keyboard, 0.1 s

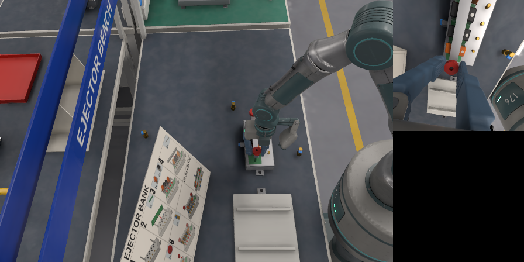R 153 1118 661, 0 100 -1, 100 0 -8, 29. Base. Camera 1227, -5 83 56, 100 6 0

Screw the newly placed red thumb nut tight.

> a1 s1 e6 x11
